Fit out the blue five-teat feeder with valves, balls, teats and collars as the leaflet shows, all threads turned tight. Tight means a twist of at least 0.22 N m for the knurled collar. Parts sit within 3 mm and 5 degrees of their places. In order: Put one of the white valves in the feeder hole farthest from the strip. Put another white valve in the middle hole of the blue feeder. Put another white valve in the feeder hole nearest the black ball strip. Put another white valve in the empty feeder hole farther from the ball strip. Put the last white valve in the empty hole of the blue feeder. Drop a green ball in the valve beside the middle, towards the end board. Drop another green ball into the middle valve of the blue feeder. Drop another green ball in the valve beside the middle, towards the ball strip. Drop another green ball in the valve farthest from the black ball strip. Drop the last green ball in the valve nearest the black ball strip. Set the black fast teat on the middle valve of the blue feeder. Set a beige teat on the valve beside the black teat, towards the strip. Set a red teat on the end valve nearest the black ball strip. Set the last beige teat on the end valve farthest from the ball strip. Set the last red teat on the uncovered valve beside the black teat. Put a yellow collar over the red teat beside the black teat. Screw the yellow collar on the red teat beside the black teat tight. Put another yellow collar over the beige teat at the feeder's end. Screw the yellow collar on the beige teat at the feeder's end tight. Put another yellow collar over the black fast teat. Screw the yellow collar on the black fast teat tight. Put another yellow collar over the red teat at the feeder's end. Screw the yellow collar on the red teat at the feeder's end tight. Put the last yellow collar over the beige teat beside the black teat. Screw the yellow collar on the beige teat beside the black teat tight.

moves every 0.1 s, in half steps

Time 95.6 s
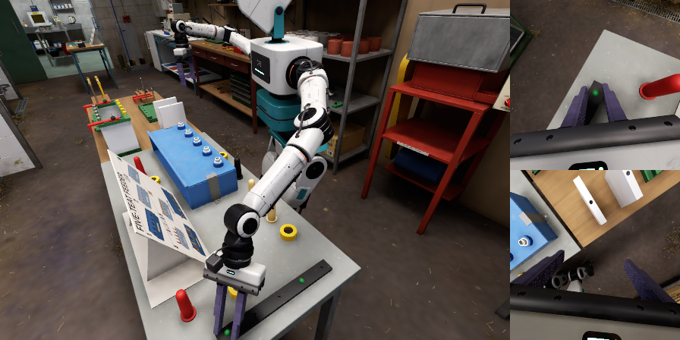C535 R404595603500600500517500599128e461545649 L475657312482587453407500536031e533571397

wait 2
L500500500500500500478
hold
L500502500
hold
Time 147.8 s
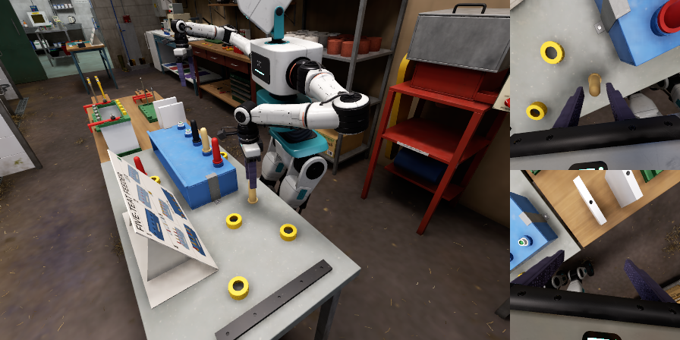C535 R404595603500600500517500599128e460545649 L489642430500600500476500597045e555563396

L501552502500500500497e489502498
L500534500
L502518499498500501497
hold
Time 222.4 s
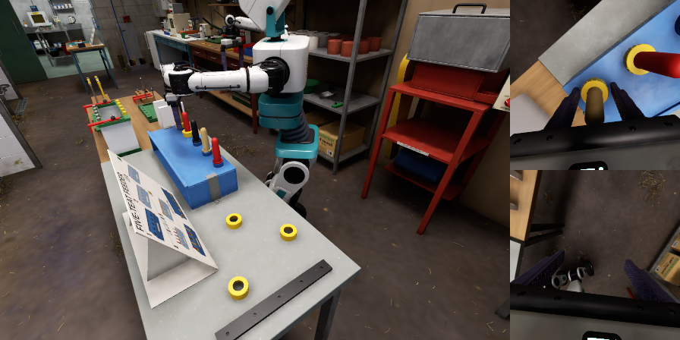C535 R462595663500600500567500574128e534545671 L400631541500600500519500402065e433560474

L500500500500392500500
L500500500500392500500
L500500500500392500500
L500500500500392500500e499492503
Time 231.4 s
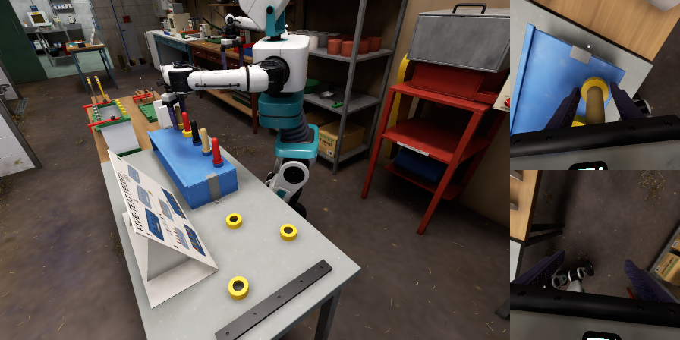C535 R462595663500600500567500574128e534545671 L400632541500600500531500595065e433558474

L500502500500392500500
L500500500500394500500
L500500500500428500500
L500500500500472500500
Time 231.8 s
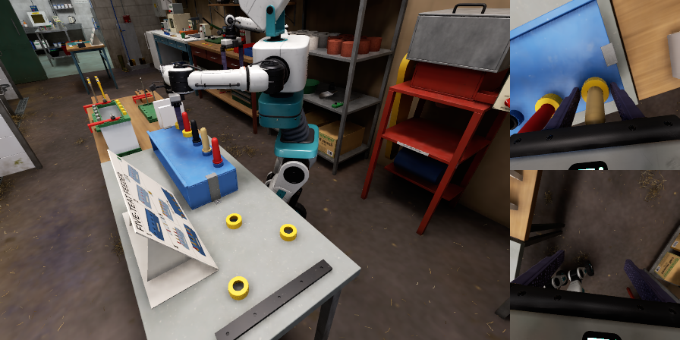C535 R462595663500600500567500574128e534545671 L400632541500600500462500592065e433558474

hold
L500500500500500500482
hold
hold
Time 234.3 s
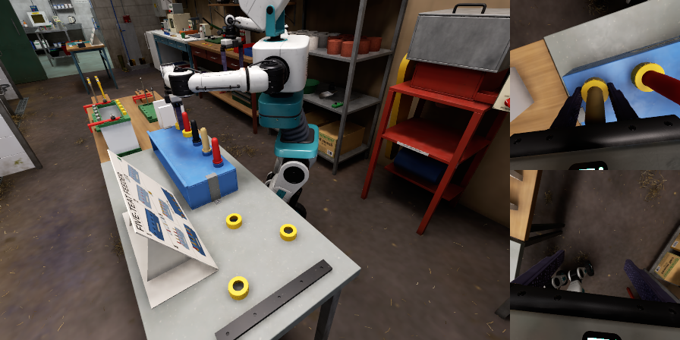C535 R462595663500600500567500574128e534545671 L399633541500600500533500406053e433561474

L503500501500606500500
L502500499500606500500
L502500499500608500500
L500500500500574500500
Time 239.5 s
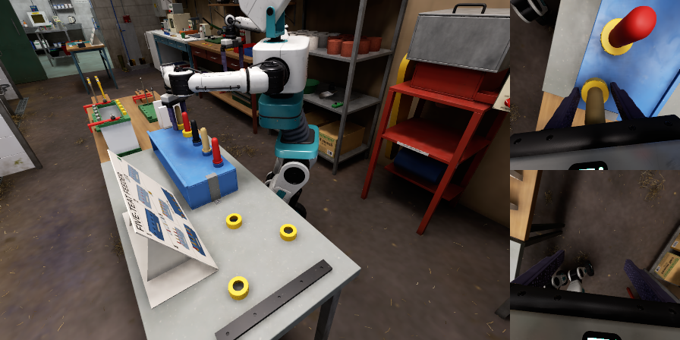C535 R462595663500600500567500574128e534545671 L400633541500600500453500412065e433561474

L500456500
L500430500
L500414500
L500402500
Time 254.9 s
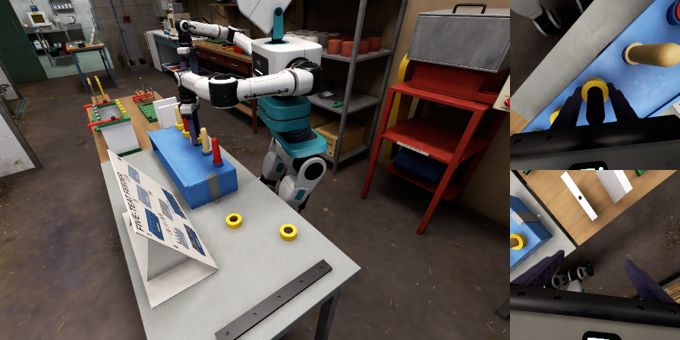C535 R407595609500600500521500598128e466545652 L428630497500600500486500401053e473559437

L497504499501610502500
L497504499500602500500
L497504499500564500500
L497504499500524500500
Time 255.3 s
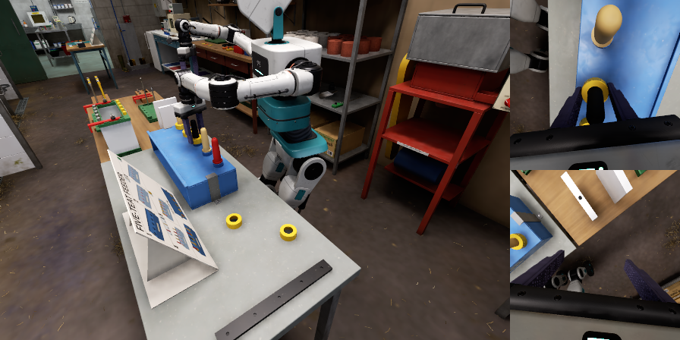C535 R407595608500600500521500598128e466545652 L428630497500600500434500425053e473560437

hold
hold
L500500500
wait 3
L500500500500500500512
hold
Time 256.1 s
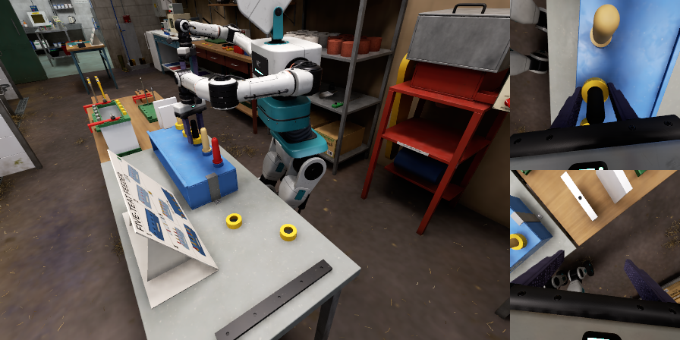C535 R407595609500600500521500598128e466545652 L428630497500600500433500426053e473560437

hold
hold
L500500500500498500500
L498502501500464500500
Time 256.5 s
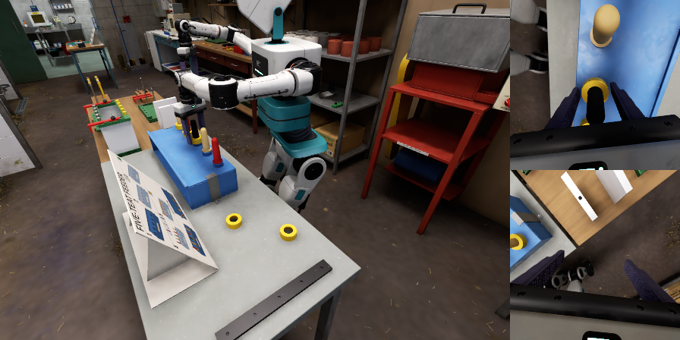C535 R407595608500600500521500598128e466545652 L428630497500600500434500425065e473560437

L497504499500420500500
L497504499500398500500
L500502500500394500500
L500500500500392500500
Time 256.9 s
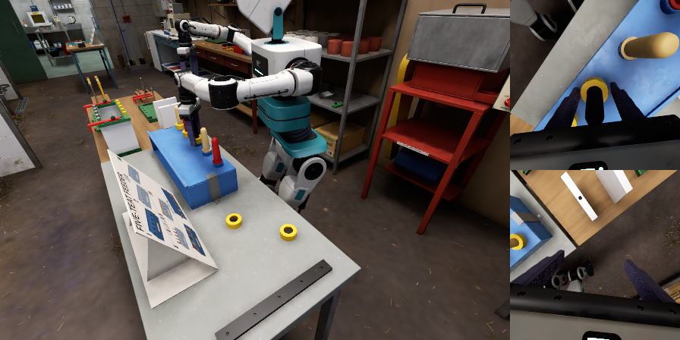C535 R407595608500600500521500598128e466545652 L428631497500600500496500400065e473560437

L500500500500392500500
L500500500500392500500
L500500500500392500500
L500498500500392500500
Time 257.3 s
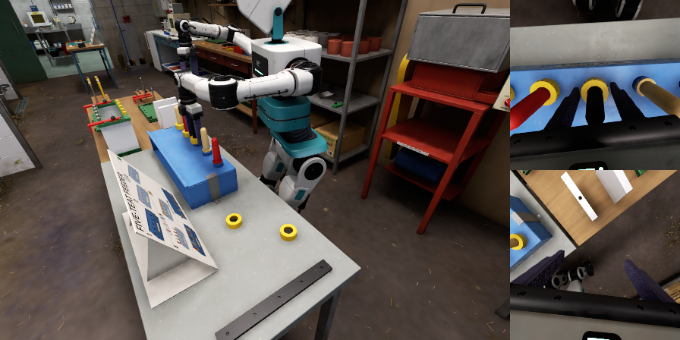C535 R407595608500600500521500598128e466545652 L428631497500600500570500429065e473560437

L500498500500392500500
L500500500500392500500
L500502500500392500500e500494500
L500500500500394500500
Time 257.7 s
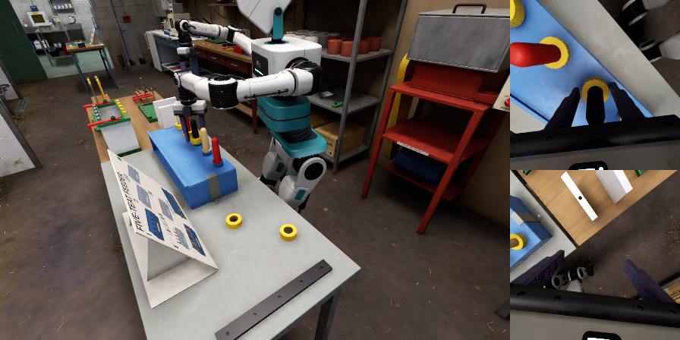C535 R407595608500600500521500598128e466545652 L428630497500600500600500502065e473559437

L500500500501394502500
L500502500500392500500
L500500500500392500500
L500500500500392500500
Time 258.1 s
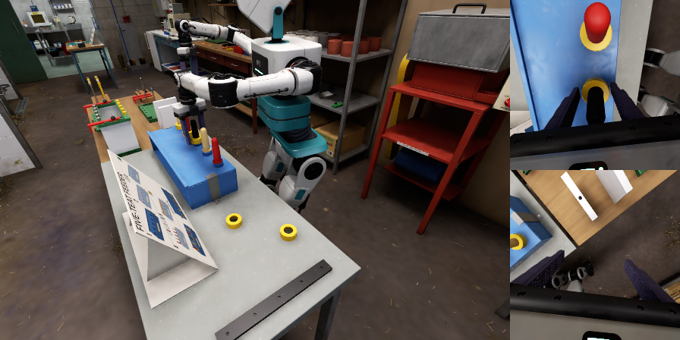C535 R407595608500600500521500598128e466545652 L428630497500600500567500574065e473559437

L500500500500392500500
L500500500500392500500e499488503
L500500500500392500500
L500498500500392500500
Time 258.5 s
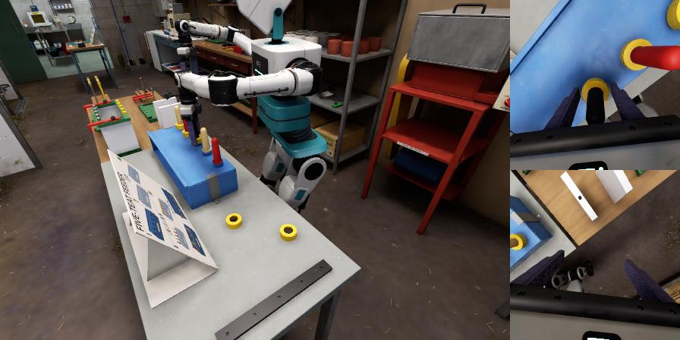C535 R407595609500600500521500598128e466546652 L428630497500600500492500600065e473557437

L500500500500392500500
L500500500500392500500
L500500500500392500500
L500500500500394500500
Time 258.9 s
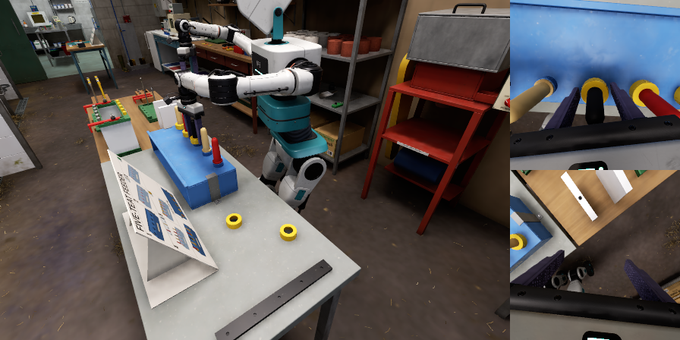C535 R407595609500600500521500598128e466545652 L428630497500600500422500562065e473556437

L500500500500394500500
L500500500500392500500
L500500500500394500500
L500500500499428498500
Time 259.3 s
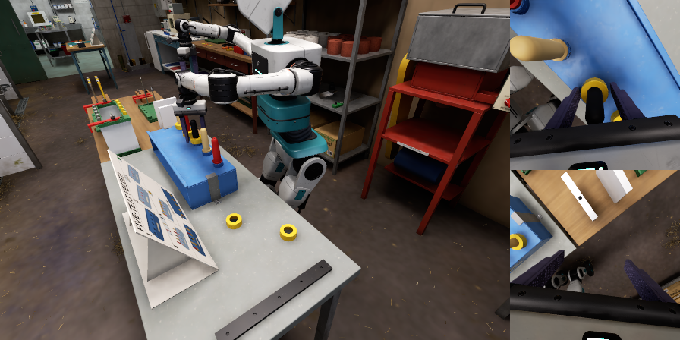C535 R407595608500600500521500598128e466545652 L428630497499600500401500487065e473556437

hold
L500500500500496500500
L500500500500500500482
hold
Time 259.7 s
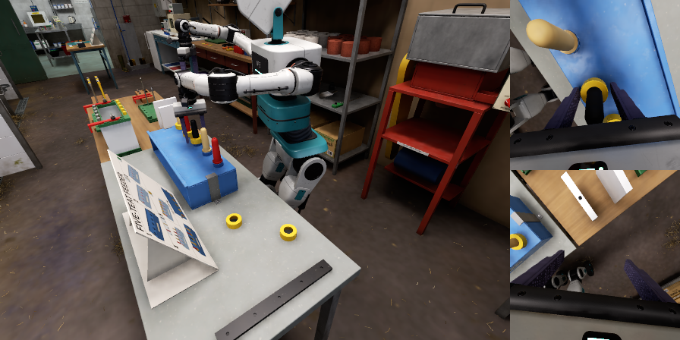C535 R407595608500600500521500598128e466545652 L428630497500600500403500475065e473555437

hold
hold
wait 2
L497500499501502502492
L497500499501536502500
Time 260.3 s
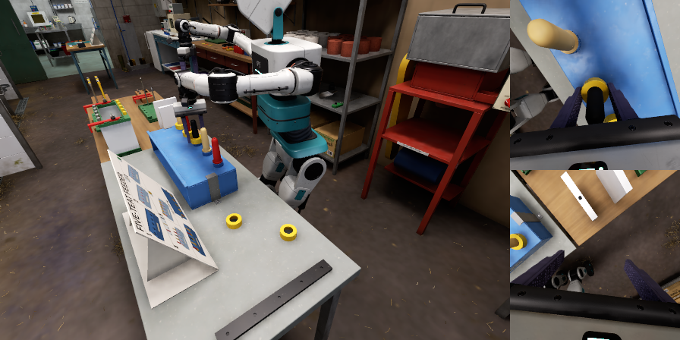C535 R407595609500600500521500598128e466545652 L428630497500600500403500476053e473555437

L497500499500580500500
L497500499501602502500
L497500499501608502500
L497500499500610500500
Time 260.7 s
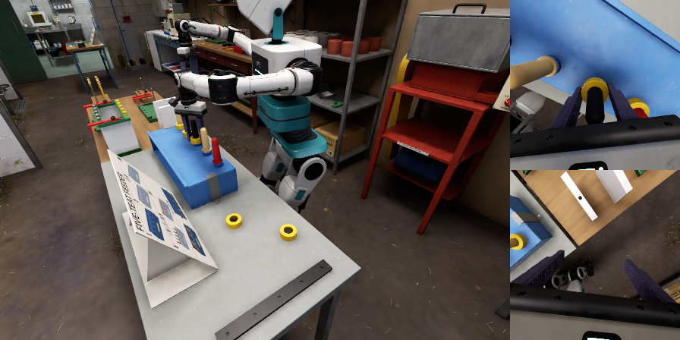C535 R407595609500600500521500598128e466545652 L428631497500600500410500543053e473557437

L497500499501608502500
L497500499501608502500
L497500499500608500500
L499500498501608502500
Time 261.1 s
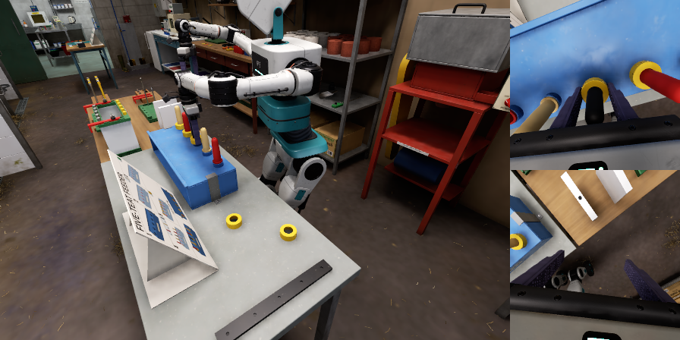C535 R407595609500600500521500598128e466545652 L428631497500600500470501595053e473558437

L499500498501608502500
L499500498500608500500
L499500498500608500500e500498500
L499500498500608500500
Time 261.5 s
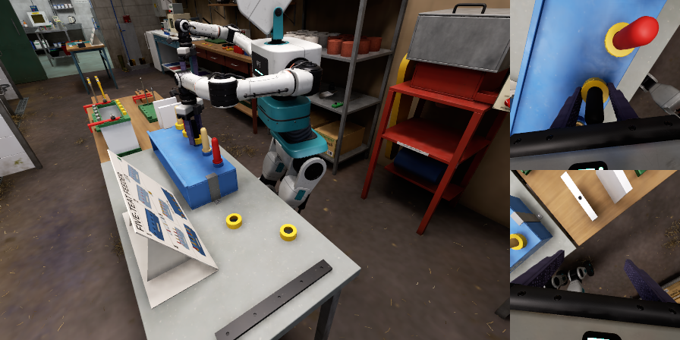C535 R407595609500600500521500598128e466545652 L428631497500600500548500587053e473558437

L499500498500608500500
L499500498500608500500
L499500498500608500500
L499500498500608500500
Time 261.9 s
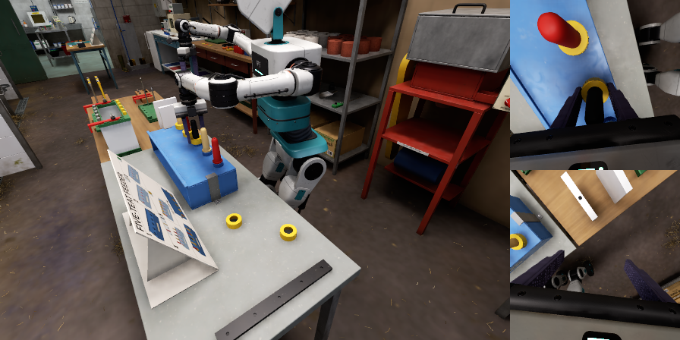C535 R407595609500600500521500598128e466545652 L428631497500600500597500525053e473559437

L499500498500608500500
L499500498500608500500
L499500498500608500500
L499500498500608500500
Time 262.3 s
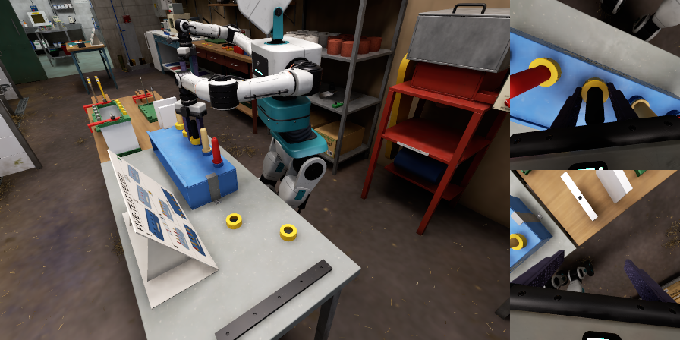C535 R407595609500600500521500598128e466545652 L428631497500600500584500446053e473560437

L499500498500608500500
L497500499500608500500
L497500499500608500500
L497500499500608500500
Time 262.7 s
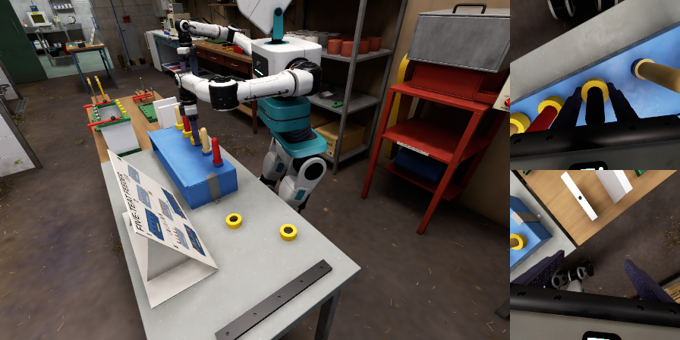C535 R407595608500600500521500598128e466545652 L428631497500600500519500402053e473561437

L497500499500608500500
L497500499500608500500e498494504
L497500499500604500500
L497500499500570500500
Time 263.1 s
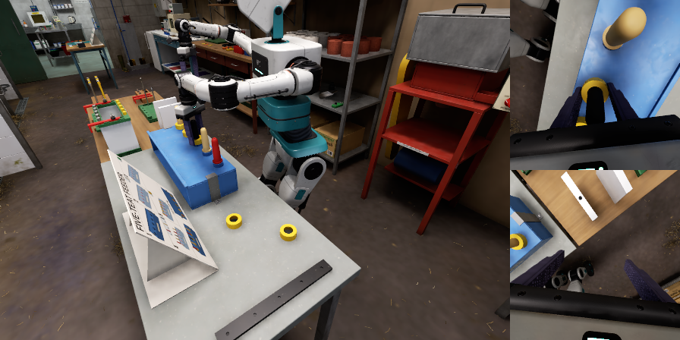C535 R407595608500600500521500598128e466545652 L428631497500600500442500418053e473560437

L497500499500528500500
hold
hold
L497500499500500500512
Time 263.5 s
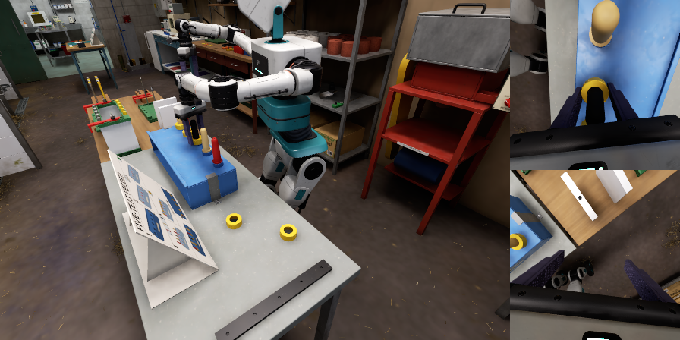C535 R407595609500600500521500598128e466545652 L428631497500600500432500426053e473560437

hold
hold
hold
hold
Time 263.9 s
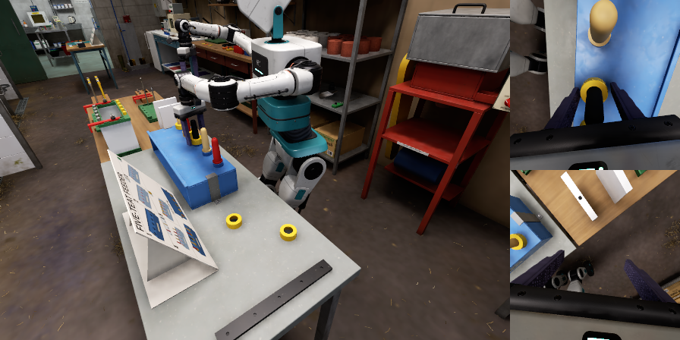C535 R407595608500600500521500598128e466545652 L428631497500600500432500427065e473560437

hold
L501500502500482500500
L501500502500440500500
L500500500500406500500
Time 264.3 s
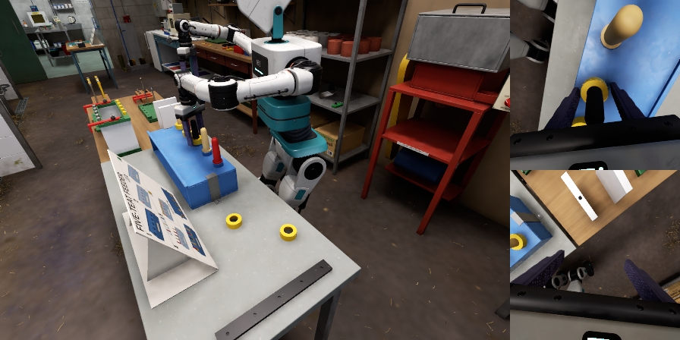C535 R407595608500600500521500598128e466545652 L428631497500600500457500410065e473560437

L500500500500394500500
L500500500500392500500
L500500500500392500500
L500500500500392500500
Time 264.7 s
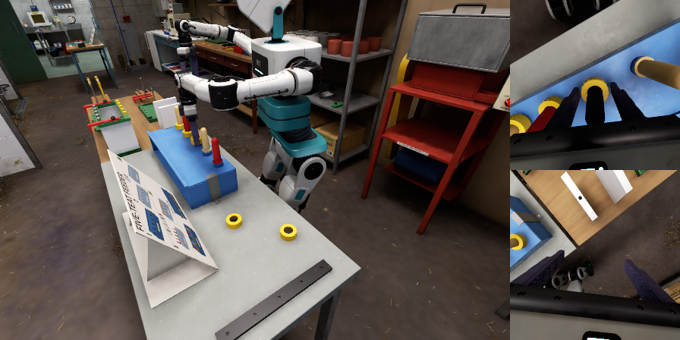C535 R407595608500600500521500598128e466545652 L428631497500600500536500407065e473560437

L500500500500392500500
L500500500500392500500
L500500500500392500500e502490499
L500500500500394500500
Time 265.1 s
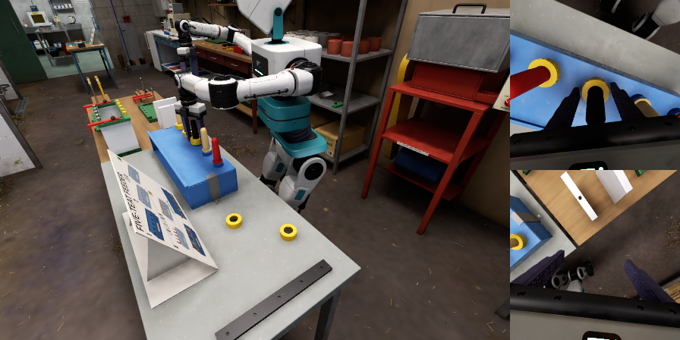C535 R407595609500600500521500598128e466545652 L428631497500600500593500462065e473560437

L500500500500394500500
L500500500500392500500
L502500499500392500500
L500500500500392500500
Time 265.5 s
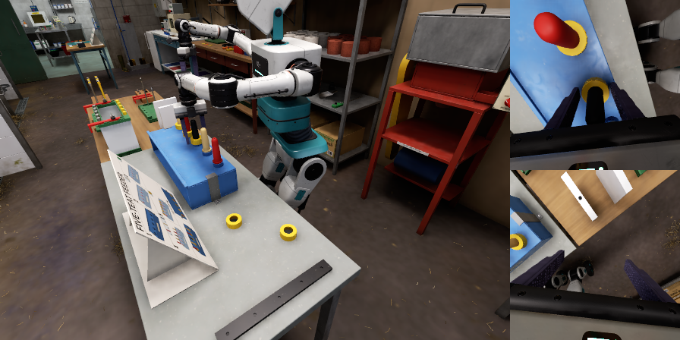C535 R407595608500600500521500598128e466546652 L428631497500600500591500541065e473559437

L500500500500392500500
L500500500500392500500
L500500500500392500500
L500500500500392500500
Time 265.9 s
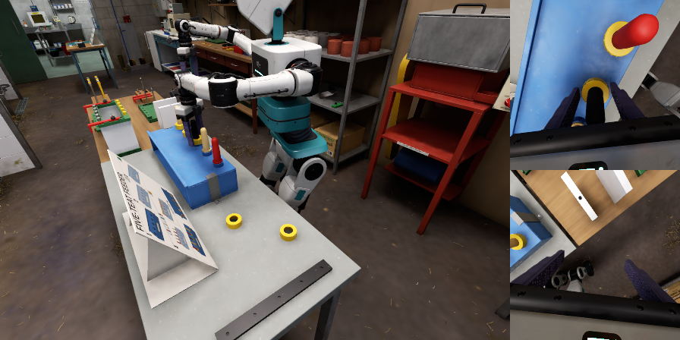C535 R407595608500600500521500598128e466546652 L428631497500600500532500595065e473559437

L500500500500392500500
L500500500500392500500
L500500500500392500500
L500500500500392500500
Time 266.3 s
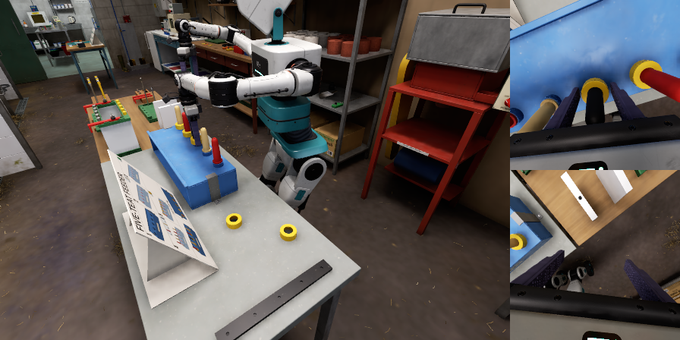C535 R407595608500600500521500598128e466546652 L428631497500600500453500588065e473558437

L500500500500392500500
L500500500500392500500
L500500500500392500500
L500500500500392500500
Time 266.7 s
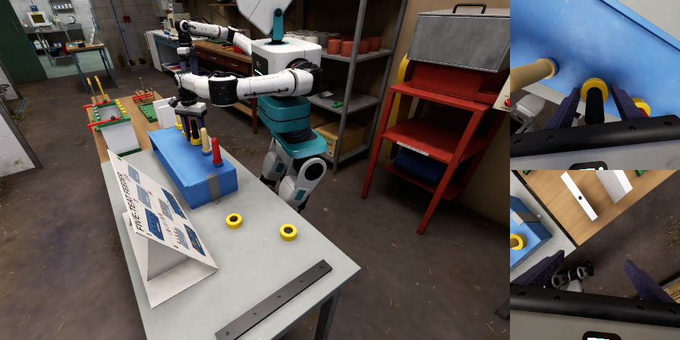C535 R407595609500600500521500598128e466546652 L428631497500600500404500526065e473557437

L500500500499392498500
L500500500499408498500
L500500500500450500500
hold
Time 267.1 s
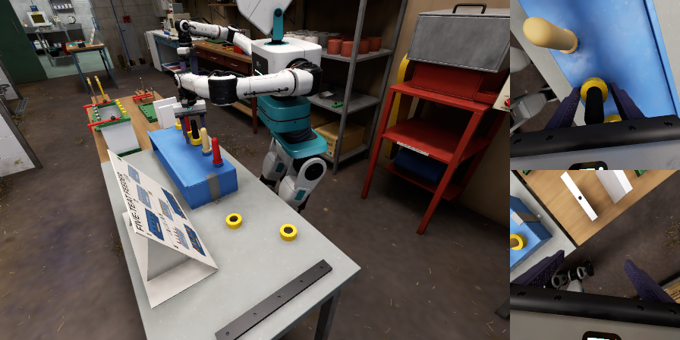C535 R407595609500600500521500598128e466546652 L428631497500600500403500474065e473557437

hold
L500500500500502500481
hold
L500500500500500500500
